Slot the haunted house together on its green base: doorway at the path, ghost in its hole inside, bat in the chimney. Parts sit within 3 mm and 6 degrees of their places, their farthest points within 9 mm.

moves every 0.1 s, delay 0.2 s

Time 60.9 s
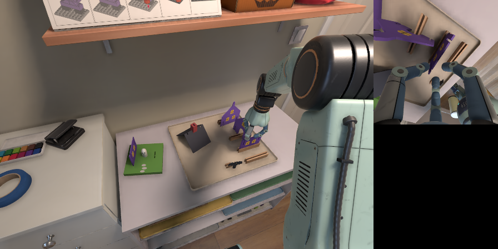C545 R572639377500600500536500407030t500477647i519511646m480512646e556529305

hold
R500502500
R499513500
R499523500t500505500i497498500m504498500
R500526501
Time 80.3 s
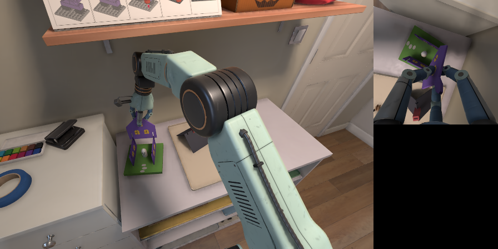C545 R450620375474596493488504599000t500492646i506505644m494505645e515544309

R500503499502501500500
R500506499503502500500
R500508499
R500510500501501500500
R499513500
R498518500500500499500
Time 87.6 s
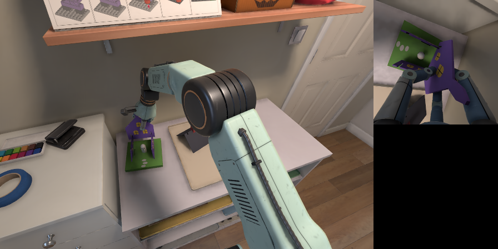C545 R449632380467594501488494599000t500494644i506507645m496507644e515545311

R499513499
Rt500522485m524480476
R498511499
hold
hold
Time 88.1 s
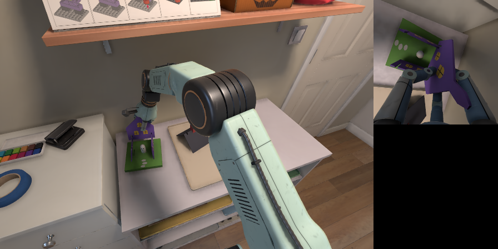C545 R449633381466594502488494599000t500494644i506507645m497507644e515546311

R497503499504501497500
R497497499507501496500
R497497499506501497500
hold
R500503501
R500508501
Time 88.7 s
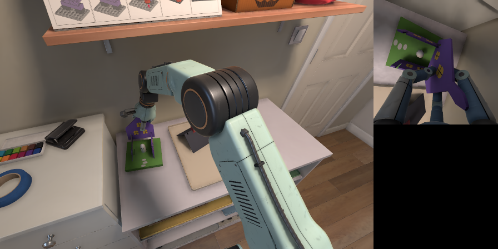C545 R449632380468595507489489599000t500494644i506507645m497507644e515543309

R500511500
R499514499
hold
R498512499
hold
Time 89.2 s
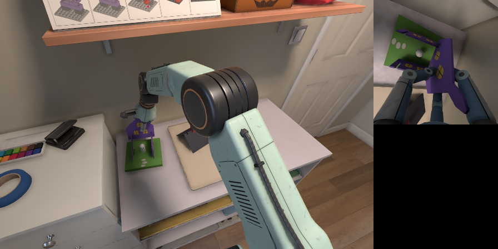C545 R449634381468594509489487599000t500494644i506507645m497508644e515544309

hold
R497504500501503496500
R496497501501505495500
R495496501501503496500
R498498501
R500504500
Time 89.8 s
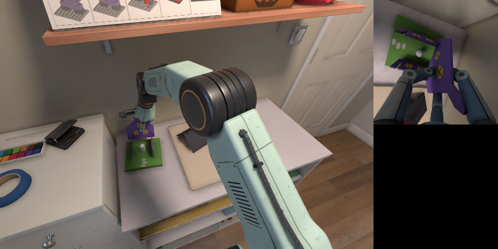C545 R449633381471595510493488599000t500494644i506507645m497508644e514544309

R500509500
R500512499
R500514499
R499512499
R499508499
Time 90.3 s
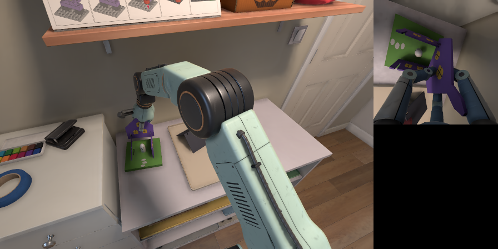C545 R448634381472595511493487599000t500494644i506507645m497508644e513544309

hold
hold
hold
R500504500500500497500
R499504500500500495500
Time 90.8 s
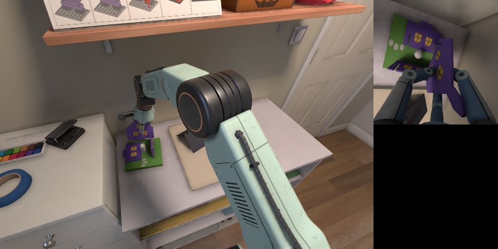C545 R448636381472596511493487599000t500494644i506507645m497508644e513545309

R499507500500500495500
R500509501m524480476
R500507501
R501505500499500499500
R502505500
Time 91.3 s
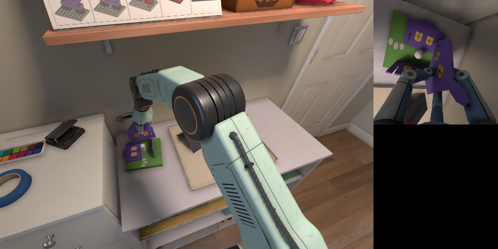C545 R448638381477597511492487599000t500494644i507507645m497508644e511547310

hold
hold
R503506501499500502500
R504507502499500504500
R506509502498500506500
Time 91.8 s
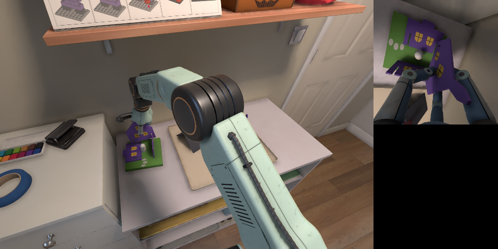C545 R447638381478597511492487599000t500494644i507507645m497508644e511548310

R506511501497500508500
R505511501498500507500
R504510501498500505500
R503507501
hold
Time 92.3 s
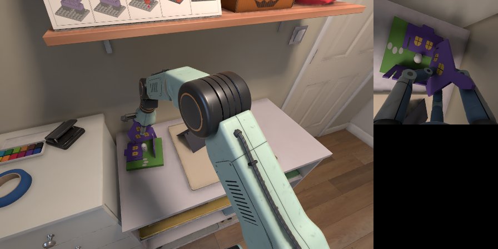C545 R448640381467594508493489599000t500494644i507507645m497508644e514546311

hold
R504504501499500504500
R505501501498500509500
R506498502497500511500
R505497502498500511500
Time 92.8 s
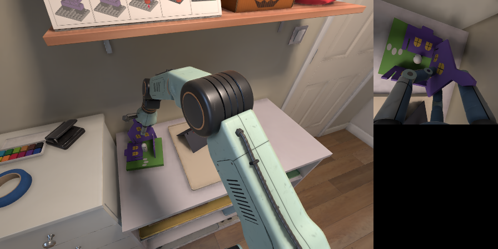C545 R449640382463593507494490599000t500494644i507507645m498508644e515546312

R503498502499500507500
hold
R499504500
R499507500
R500509500
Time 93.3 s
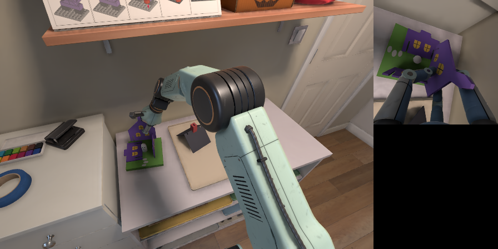C545 R450638382451587504495493600000t500494644i507507645m497508644e519545312

R500511500
R500512500
R500512500
hold
R502510501499500500500
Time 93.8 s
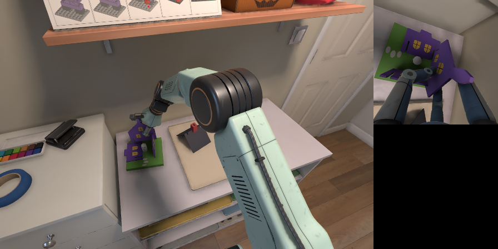C545 R450641382451587504495492600000t500494644i507507645m498508643e518546313

hold
hold
R502504501497500502500
R502499502494499503500
R501498502
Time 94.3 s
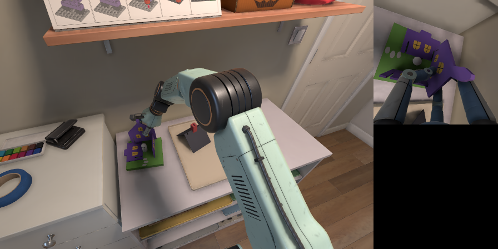C545 R450641382450587504495492600000t500494644i507507645m498508643e518546314

R500500501
R500504500
R500509500
R500512500
R500514500
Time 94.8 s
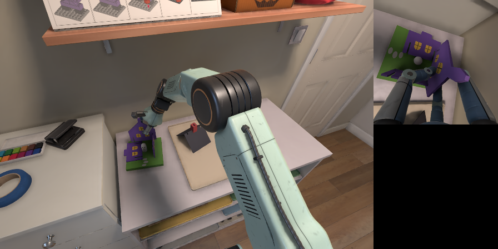C545 R450641382448586499494497600000t500494644i507506645m498507643e519548315

hold
Rm522481478
R502512501
hold
R502511501499500500500
R502505501496500501500
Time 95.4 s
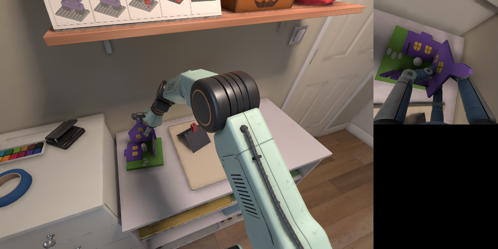C545 R450642383448585500494497600000t500494644i508506645m499508643e519548316

R502499502494499502500
R501499502496499502500
hold
R499504500
R499509500
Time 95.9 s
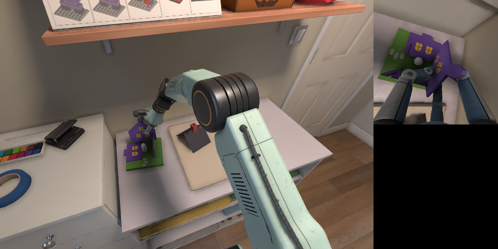C545 R450641382446584495494502600000t500494644i507506645m498507643e519550316

R500512500
R501513500
R501513500
hold
hold
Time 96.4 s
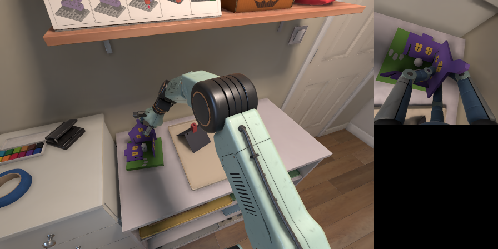C545 R450642383446584495494501600000t500494644i508506645m499507643e519550318

R502505501497499502500
R502499501495499503500
R501499501
hold
R499504500499500501500
R499509501
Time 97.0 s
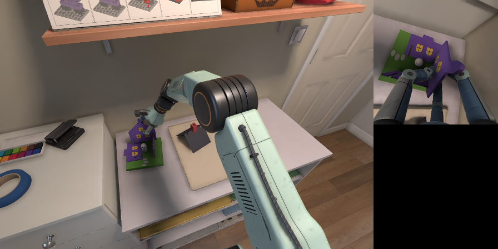C545 R450641382444582491493506600000t500494644i508506645m498507643e520551318

R500512501
R501513500
R501510500
hold
hold
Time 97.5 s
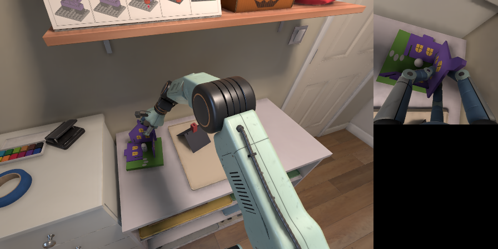C545 R450643383444582491493506600000t500494644i508506646m499507643e520553319

R500504500498500501500
R501499501496499502500
R501498501
hold
R499504500
R499508500
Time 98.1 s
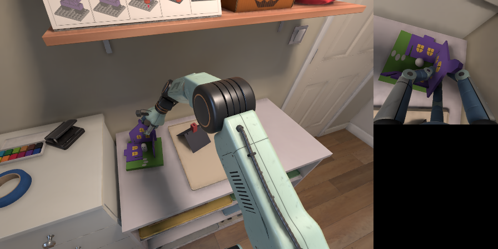C545 R450643382443581488492509599000t500494644i508506646m498507643e520554320

R500511500
R500514500
R500514500
R500514500
hold
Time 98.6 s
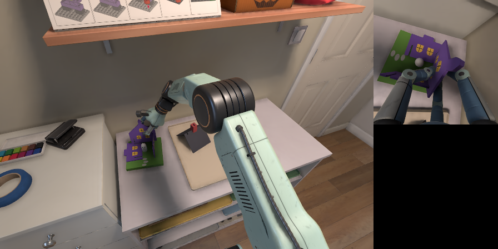C545 R450643383443581489492508599000t500493645i508505646m500507643e519554321

hold
R500506500497500500500
R499499501
R499499501498500500500
hold
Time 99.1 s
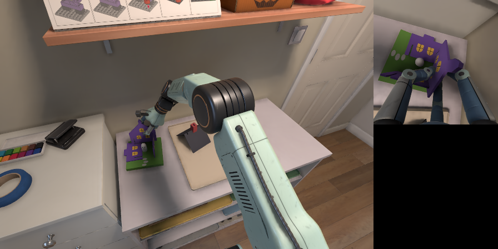C545 R450643383444582488492509599000t500493645i508506646m499507643e520554320

R500503500
R499508500
R500511500
R500514500
hold
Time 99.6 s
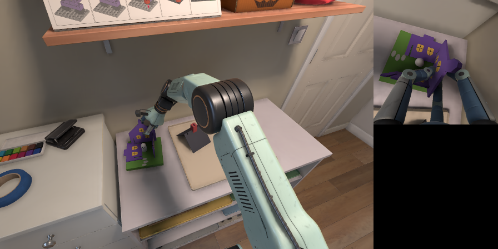C545 R450643383444582488492509599000t500493645i508505646m499507643e519555320

hold
R500508500i470482473
R500502500499500501500
R500500500
R500499500500500501500
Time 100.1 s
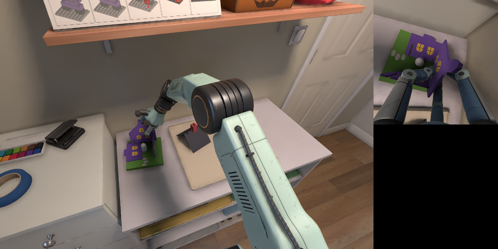C545 R450643383445583489492509599000t500493645i508505646m500507643e519555320

R500499501
hold
R500500500
hold
hold
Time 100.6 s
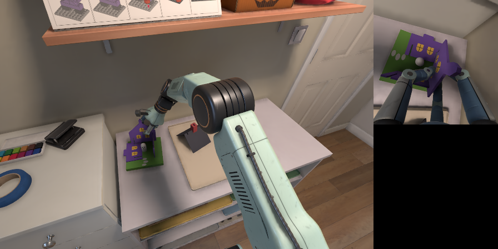C545 R450643383444582489492509599000t500493645i508506646m499507643e520554320

R504499499
R508499497
R511499495500500500500
R512499495500500499500
R512499495
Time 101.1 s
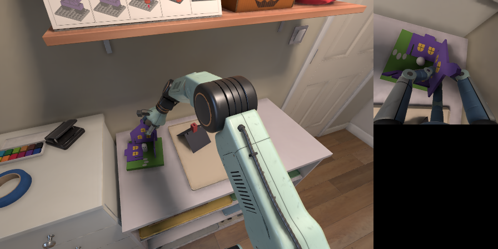C545 R453643382444582489493509599000t500493645i508506646m499507643e521553319

R513499495499499499500
R513499495
R512499495500500499500
R507499497
hold
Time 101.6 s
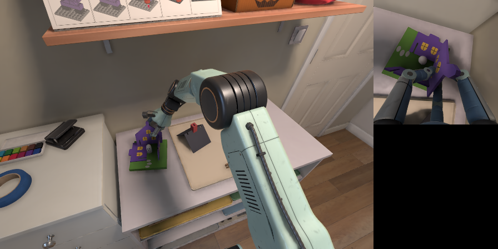C545 R459643379446583488492509599000t500493645i508506646m499507643e523549318

R500499500
hold
hold
R498499501500505498500
R496499503500509496500
R497498502500508497500i471482474
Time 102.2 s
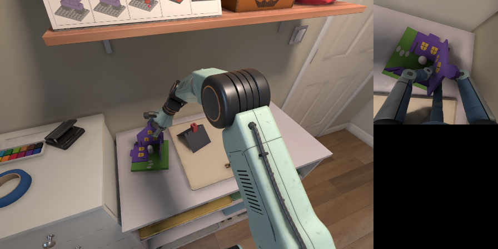C545 R460643379447584488493509599000t500493645i508506646m499507643e524548317

R499496500500504498500
R500495499
R500495500
R500496500
hold
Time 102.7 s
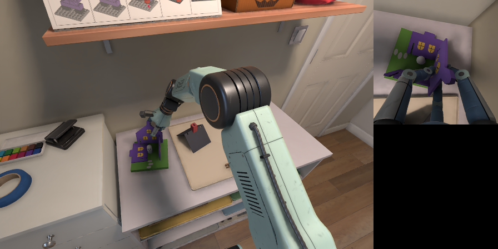C545 R459642380450586494503509600000t500493645i508505646m499507643e523546315

hold
R501498500
R500499500
R497501501499499497500
R493503502498499494500
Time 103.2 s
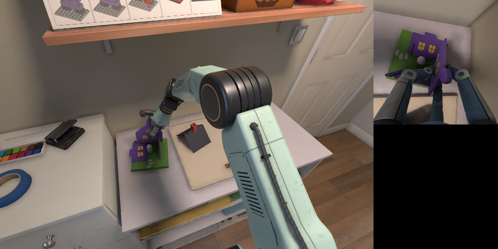C545 R459641380450586494503509600000t500493645i508505646m499507643e523545315

R492504503498500493500
R494504502499500494500t500518489i477486482m518486485
Rt500506497i491495495m506494496
R499500500500500499500t500499500i501500500m499500500
R500499500t500497500i503501500m498501500
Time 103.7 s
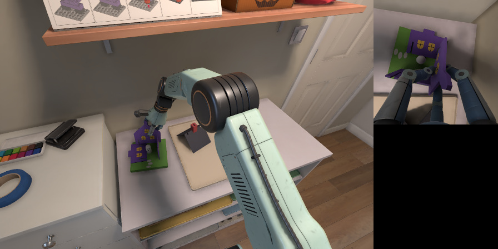C545 R456643380459591492503511599000t500493645i508505646m498507643e519549316

R500498500t500496499i504502499m496502499
R502494500501499498500t500493500i504502500m491501501
R504490501502497496500t500492501m489502502
R506491501504494493500t500495502i503501501m491500503
R508495502505493489500t500498501m494499502
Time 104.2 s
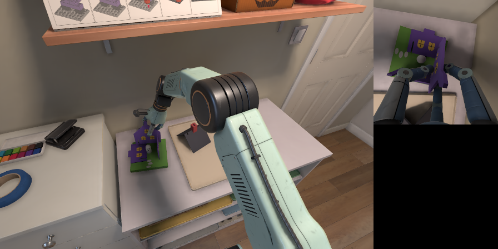C545 R457641381461592492502510600012t500486645i513508646m492510644e519549316

R509496502506492488500i501501500
R509497502506491488500
R508497502505493490500
R505499501503495492500
R503499501
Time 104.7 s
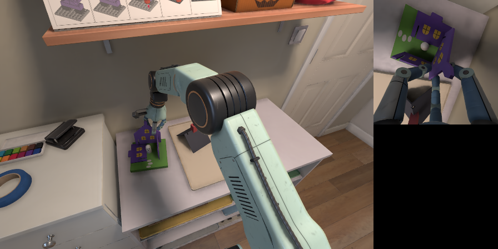C545 R462638382479598497489500599019t500482647i515509646m485509646e517548314

hold
hold
hold
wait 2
R499501499
hold
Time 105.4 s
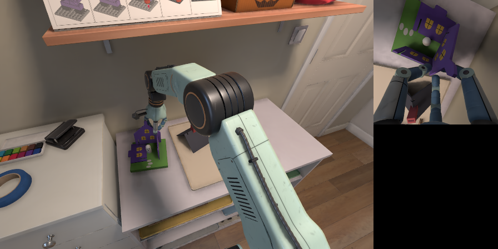C545 R463638382484599499486499599019t500482647i515509646m484509646e516548313

hold
hold
R502503500501498500500m501500500
R505506500501497500500
R505506500501497499500
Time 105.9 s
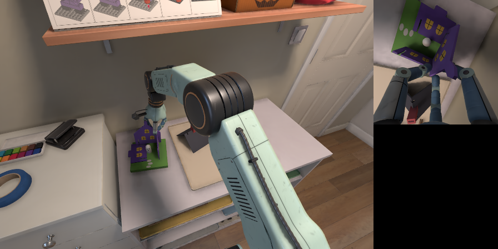C545 R463638382484599499486499599019t500482647i515509646m484509646e516548313

R503504500
R501502500500499500500
hold
hold
Rt500505500i496498500m504497500
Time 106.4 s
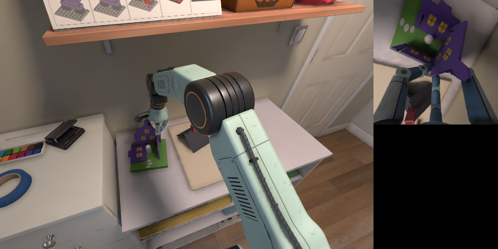C545 R465641382485599499482498598019t500482647i515509646m485509646e516548313

hold
Rt500505500i496497500m504497500
Rt500505500i496497500m504497500
Rt500505500i496497500m500499500
Rt500505500i495497500m499500500
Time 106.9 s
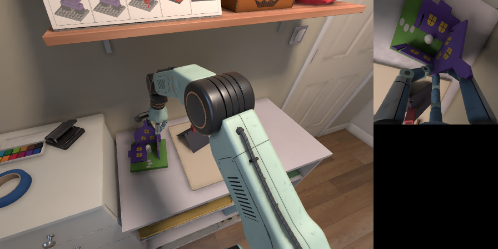C545 R465641382485599499482498598010t500488647i512507647m489507647e516548313

Rt500500499i494496499
R500501500t500504498i495496497m506496497
Rt500511494i488492491m515491492
Rt500517491i481488486m521488487
Rt500518490i480487485m520487486
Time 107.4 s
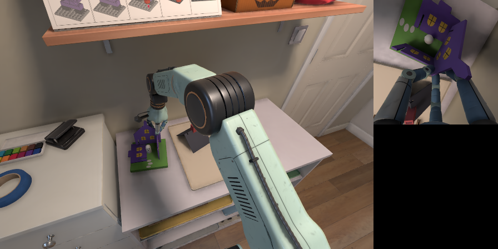C545 R465641382485599499482498598006t500490647i509506647m490506647e516548313

R500498500t500518490m517488487
R500496500
R500494500i482486486m516487488
R501494500t500517490i481487485m518488486
R501494500
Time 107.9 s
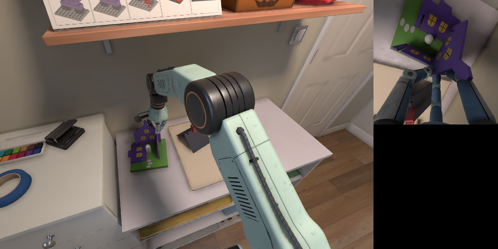C545 R465640382485599499482498598001t500492646i507506646m493506645e516548313

R501494500
hold
R500498500
hold
hold
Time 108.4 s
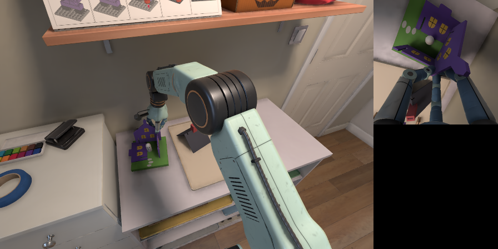C545 R465638382485599499482498598001t500491646i507506646m494506645e517547313

R500499500503497499500
R500499499505496497500
R500498499502502495500
R499498500498508495500
R499499501494502498500
R500499501494494503500
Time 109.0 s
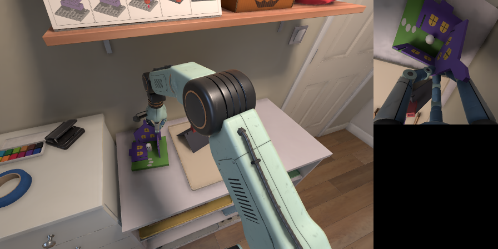C545 R465638382490599503483496598001t500491646i507506646m494506645e516546312

R502499501498498506500
R502499499502506506500
R501499499503504502500
R500498499502498498500
R499499500501497497500
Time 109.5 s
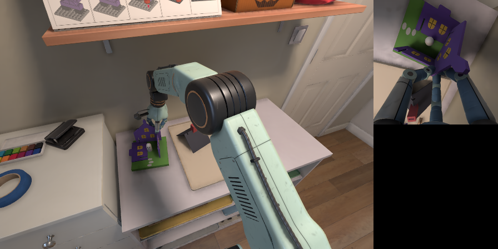C545 R465638382484599499485498599001t500491646i506506646m494506645e517547313

hold
hold
hold
R500501501499500500500
R500503502498500500500
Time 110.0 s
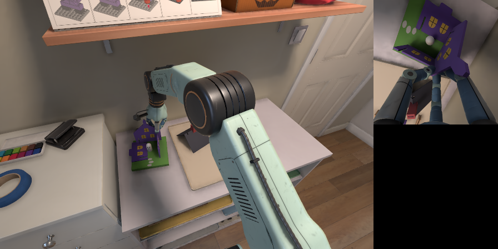C545 R465638382487599500482497598001t500491646i506506646m494506645e516547313

R500505502498500500500
R499505502498500500500t500513493i486490490m513490491
R500503501t500504498i495496497m505497497
Rt500499500i501500500m499501500
Rt500497500i502501500m497501500
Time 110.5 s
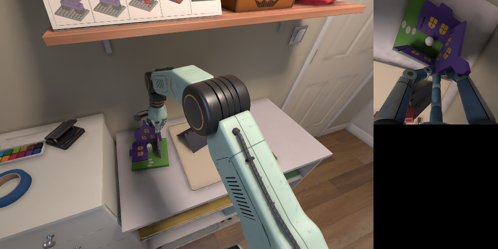C545 R464640383488599497482501598001t500491646i507506646m494506645e515550315

Rt500495500i504502500m496502500
Rt500492500i507503500m492503501
Rt500494500i508503500m491503501
Ri505501500m495501501
hold
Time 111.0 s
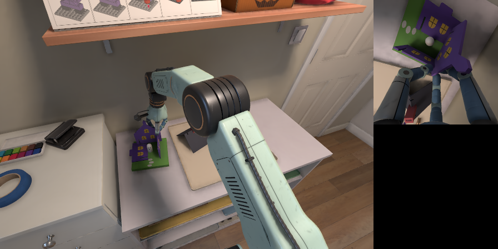C545 R465640383488599497482501598015t500484647i512509646m488509646e515550315

Rm500499500
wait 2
R500487500t500495500i504502500m496502500
R500474499500498500500
R500467497501494499500
R500468494501490499500
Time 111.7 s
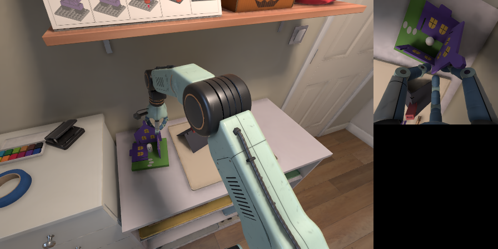C545 R465636383488599497482501598024t500479647i517510646m483510646e515550314

R500473492502485499500
R501479491503482499500
R501486491503481499500
R501494490502481498500
R501500491502481498500
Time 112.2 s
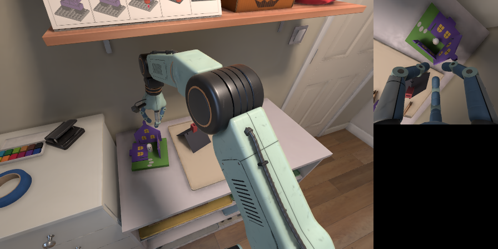C545 R465622379490599499458497591029t500477647i520511646m480511647e517542309

R501503491502481499500
R501506490502481499500
R501508490502481498500
R500509491502481498500
R500510491501482498500
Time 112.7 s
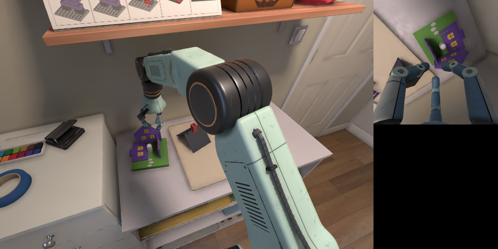C545 R466623374493600500429495570029t500477647i520511646m480511647e518538306

R501510490501482498500
R501510490502481498500
R501511490502481498500
R501511490501481498500
R501510491501481498500
